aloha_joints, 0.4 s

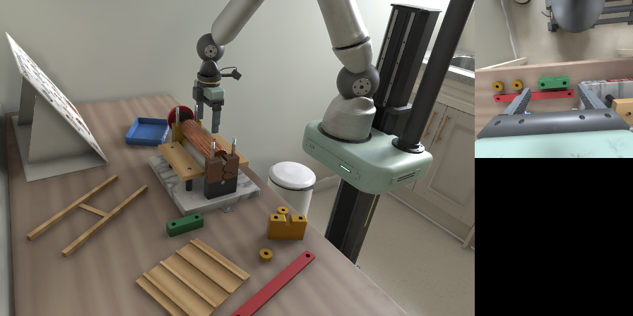R joints 36 24 6 121 -5 35 -26, 406 -219 64, 0 -1 -100, 0 100 -1, 94. Torso joints 499. Base. Camera 851 637 506, -48 -72 -50, -86 51 8
[0.629, 0.419, 0.109, 2.114, -0.087, 0.608, -0.459, 0.86, 0.499, 0.000, 0.000, 0.000]

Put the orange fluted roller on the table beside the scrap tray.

[0.635, 0.264, 0.187, 2.032, -0.070, 0.851, -0.641, 0.62, 0.499, 0.000, 0.000, 0.000]
